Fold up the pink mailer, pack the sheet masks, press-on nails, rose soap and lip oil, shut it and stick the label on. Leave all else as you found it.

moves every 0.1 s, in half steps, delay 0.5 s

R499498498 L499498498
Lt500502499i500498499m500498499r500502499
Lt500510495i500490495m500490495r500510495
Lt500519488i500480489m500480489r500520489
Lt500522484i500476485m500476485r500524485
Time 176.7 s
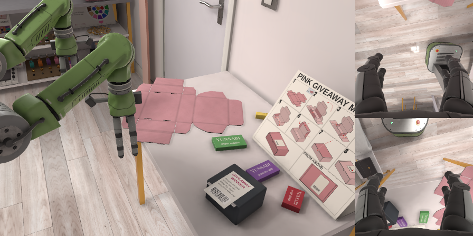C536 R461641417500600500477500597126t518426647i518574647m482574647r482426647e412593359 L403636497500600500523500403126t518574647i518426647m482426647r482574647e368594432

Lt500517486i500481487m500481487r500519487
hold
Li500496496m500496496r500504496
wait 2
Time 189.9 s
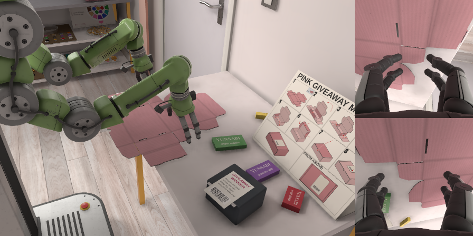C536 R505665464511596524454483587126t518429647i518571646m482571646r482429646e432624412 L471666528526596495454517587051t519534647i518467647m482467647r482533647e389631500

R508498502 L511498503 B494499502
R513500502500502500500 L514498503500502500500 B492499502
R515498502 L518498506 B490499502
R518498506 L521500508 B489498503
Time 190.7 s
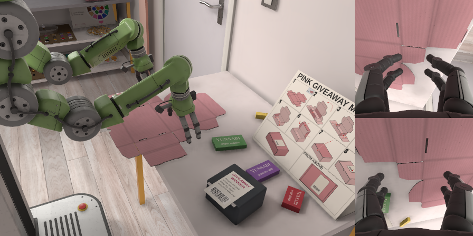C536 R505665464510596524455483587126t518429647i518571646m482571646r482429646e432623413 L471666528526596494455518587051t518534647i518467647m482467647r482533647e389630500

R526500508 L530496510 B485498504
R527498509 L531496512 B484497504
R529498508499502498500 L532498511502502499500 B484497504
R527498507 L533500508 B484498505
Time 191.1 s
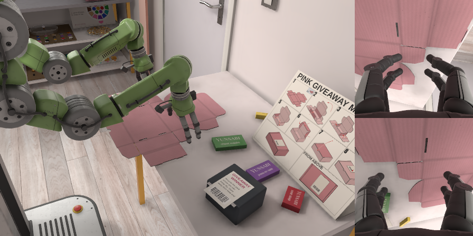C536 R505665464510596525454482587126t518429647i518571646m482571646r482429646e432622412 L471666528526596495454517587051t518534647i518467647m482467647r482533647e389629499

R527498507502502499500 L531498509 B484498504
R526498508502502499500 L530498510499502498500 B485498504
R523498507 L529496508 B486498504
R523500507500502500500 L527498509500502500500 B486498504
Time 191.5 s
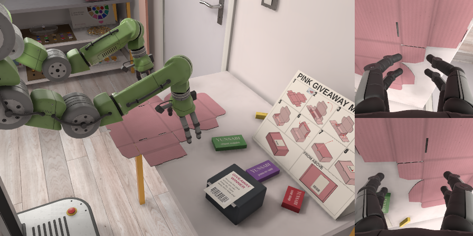C536 R505665464510596525454483587126t518429647i518571646m482571646r482429646e432621412 L471666528526596494454517587051t518534647i518467647m482467647r482533647e389627499

R523498507 L524500509 B487498504
R519498505 L523498507 B488498503
R518496503501502497500 L519498505 B489498503
R515498502 L518496506501502497500 B491498502
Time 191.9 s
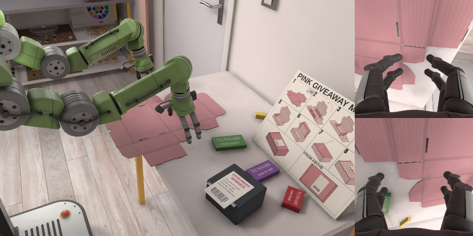C536 R505665464510596525454482587126t518429647i518571646m482571646r482429646e432618411 L472666528526596494455517587051t518534647i518467647m482467647r482533647e388624498

R512498504500502500500 L514498503 B492499502
R509500504 L509500504 B494499502
R505500501 L507498503 B496499501
R503498501 L504498502 B498500501
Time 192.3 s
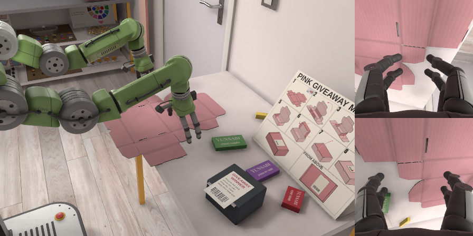C536 R505666464510596525454482587126t518429647i518571646m482571646r482429646e432616411 L472666528526597494454517587051t518534647i518467647m482467647r482533647e388621497

hold
hold
hold
hold
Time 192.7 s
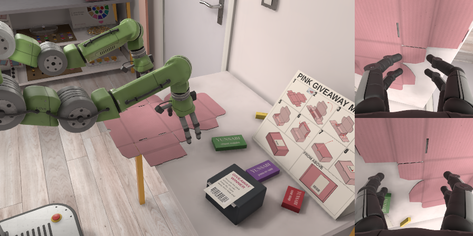C536 R505666464510596525455483587126t518429647i518571646m482571646r482429646e431615411 L471666528526596494455518587051t518534647i518467647m482467647r482533647e387619497

R460500508503490489500 L493494504498522504500
R422502517507480477500 L489490509494544506500
R405502520507476473500 L486486511494550506500
R405500520507476473500 L485488509495550508500
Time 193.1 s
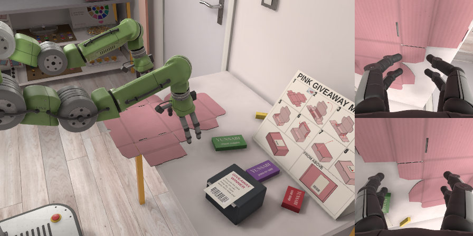C536 R505666464511596525455483587126t518429647i518571646m482571646r482429646e431615411 L472666528527596494455518587051t518534647i518467647m482467647r482533647e387619497

R406504519508476474500 L487488510495550508500
R408506521508476474500 L490488511495550508500
R409504520507476473500 L489490509494550509500
R415504519508476474500 L489488509494550509500
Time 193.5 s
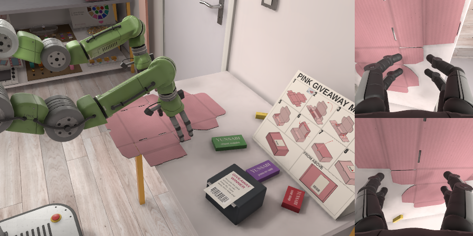C536 R495666467518594529445486582126t518429647i518571646m482571646r482429646e422620408 L470665529522597487473519595051t518534647i518467647m482467647r482533647e389617499

R443502511507484484500 L486488508495552508500
L488488507496548505500
L493494504498528504500
hold
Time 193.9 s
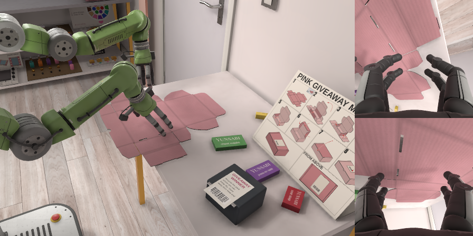C536 R475666472531587538429495570126t518429647i518571646m482571646r482429646e402629399 L467663532509597477509522597051t518534647i518467647m482467647r482533647e395610505

hold
hold
hold
L496496498500500500500
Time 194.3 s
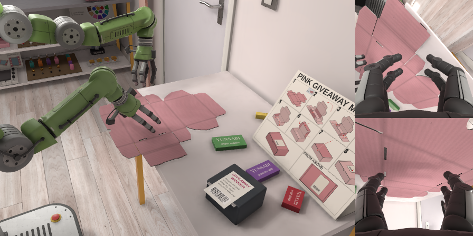C536 R466666474536583543423500563126t518429647i518571646m482571646r482429646e392631391 L465661534495596472542527587051t518534647i518467647m482467647r482533647e401601510

R496508500500502500500 L497498499500502500500
R489526502500504500500
R485532502495504496500 L496498500500502500500
R485524502489502486500 L494498501500504500500
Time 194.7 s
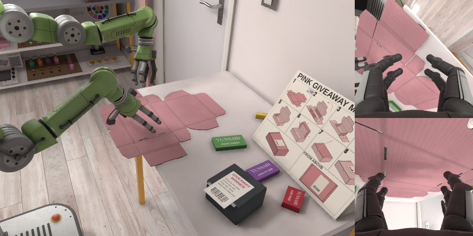C536 R466667474536583543423500563126t518429647i518571646m482571646r482429646e392631391 L465661534494596472542528586051t518534647i518467647m482467647r482533647e402600511

R490510503488502484500 L495512499
L495536496
L498546489
L501538478501500502500
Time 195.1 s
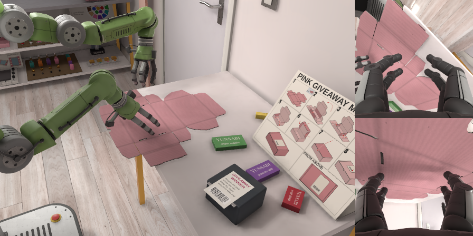C536 R465670474537583542424501565126t518429647i518571646m482571646r482429646e392632391 L464661534494596472543528586051t518534647i518467647m482467647r482533647e402599511

L504522465504500502500
Rt500502500i500500501 L505508457504502502500
L505492462505494504500
R499506498500500500500 L504478472508480505500
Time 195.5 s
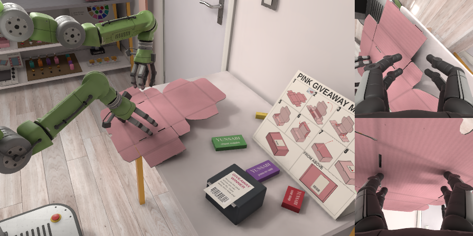C536 R463672475543582537425510565126t518428646i518571646m482571646r482429646e391632390 L463666534493596472545528585051t518534647i518467647m482467647r482533647e402600511

R499508498501500502500 L505474478509470504500
R499508498502500503500 L508478479510468501500
R501508497t501502501 L511484479509468499500r500498500
R501508497502500503500t501503502 L512488477508468498500r500497500
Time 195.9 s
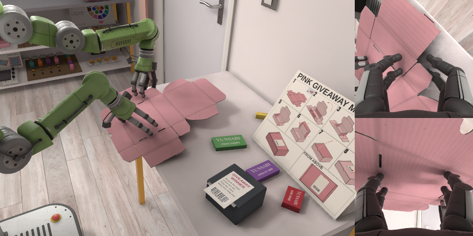C536 R463672475543582537425510565126t518428646i518571647m482571646r482429646e391632391 L465670526491596474544527585051t518534647i518467647m482467647r482533647e402604507

L513490476508468498500
R499508498504500502500 L517492473509468499500
Ri500499500 L519494470507468500500r500496500
R499510498502500503500t501503501 L521496466507466500500
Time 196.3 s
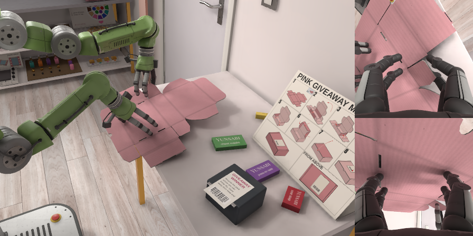C536 R463672475542583537425509565126t518428646i518571647m482571646r482429646e391632391 L466666522495598480524521595051t518534647i518467647m482467647r482535647e400606502

R501510497502500503500 L526498461507468500500e512504477
R498510497502500503500i500499500 L530502454504470500500e514500477
R498510497 L531510451502474499500r500496500e517498478
R499510498502500503500t501504501e499492498 L529520455500482500500r500495499e515496482
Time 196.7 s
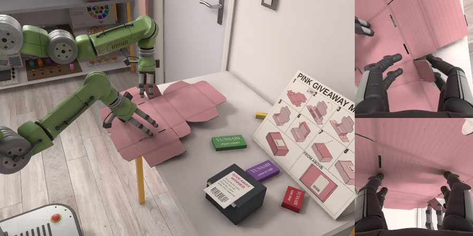C536 R464672475541582539425507565126t518428647i518571647m482571646r482429646e391632390 L470664517500599485500515599051t518534647i518467647m482467647r482534647e399608497

Re499492498 L521530461497490499500e513500487
R496510498501500502500 L514532473e506502491
R496512498501500502500 L503514493497496499500e505498501
Ri500498501 L493474523496496505500e508482514
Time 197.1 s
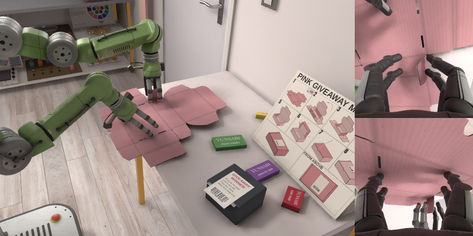C536 R464672475539583540424504565126t518428647i518571646m482571646r482429646e391633390 L476664508503599490476511597051t518534647i518467647m482467647r482534647e401609492

R496512498499500503500 L486454546495494508500t500494500i500505500m500505500r500495500e512472528
Rt501502500i500497501 L481462558495490510500t500489500i500511500m500511500r500491501e515468536
R498512497502500503500 L481478561496488512500t500488500i500512500m500512500r500490501
L486490550495490510500t500495500i500506500m500506500r500496500
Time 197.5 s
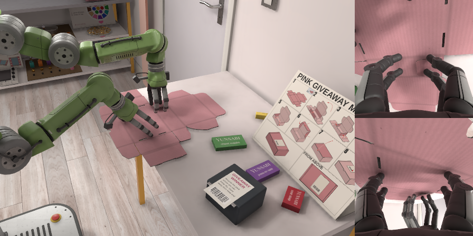C536 R464672474538583542424501565126t519429647i518572646m482571646r482429646e391632390 L480670501503599489469511594051t518534647i518467647m482467647r482531646e404608489

R498512497502500503500t501503501 L490498534495492508500t500495500i500505500m500505500r500496500
R498512497503500505500i500499500 L495500519t500497499i500504499m500504499r500495499
L497502511501498502500t500491497i500512496m500512496r500486496
R498514497504500507500i500501500 L500502507504498502500t500499500i500502500m500502500r500498500
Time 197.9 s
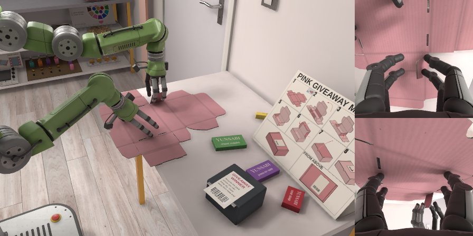C536 R464672475537583543424500565126t518429646i518571646m482571646r482429646e391632390 L477663511498599485462513592036t518525647i518474647m482474647r482524647e405604494

Rt502503501 L500504507504498502500t500495499i500507498m500507498r500494498
R498514497504500507500 L500504507502498503500t500503502i500496502m500496502r500507502
Rt503503502 L500502507t500503501
Li500495502m500495502
